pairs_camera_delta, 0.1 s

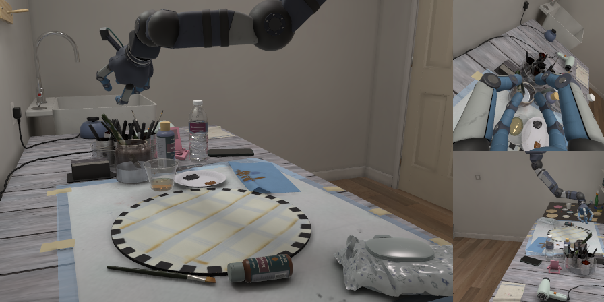R -269 -157 998, -48 36 80, 87 11 48, 36, tips 0 -26 146, 26 0 146, 0 26 146, -26 0 146. Base. Camera 1117, 0 -97 -24

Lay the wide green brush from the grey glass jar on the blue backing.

position x=+0 y=+20 z=+5 grip=+1 thumb thumb_x=+0 thumb_y=+0 thumb_z=+0 index index_x=+0 index_y=+0 index_z=+0 middle middle_x=+0 middle_y=+0 middle_z=+0 ring ring_x=+0 ring_y=+0 ring_z=+0 | base forward=+0 left=+0 turn_left=+0.0
